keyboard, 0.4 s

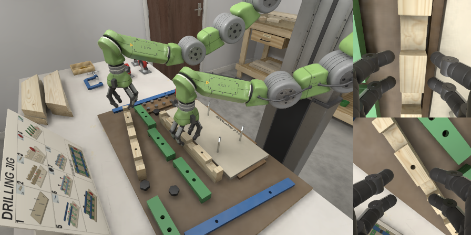R -231 474 720, 0 100 0, 98 0 -22, 42, tips 18 -29 146, 18 29 147, -18 29 147, -18 -29 147. L 30 558 593, 0 100 0, 85 0 53, 42, tips 18 29 147, 18 -29 146, -18 -29 146, -18 29 146. Base. Camera 1481, -1 61 79, 100 1 0

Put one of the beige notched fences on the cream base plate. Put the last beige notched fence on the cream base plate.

R> d26 f35 s69 q23 L> x1
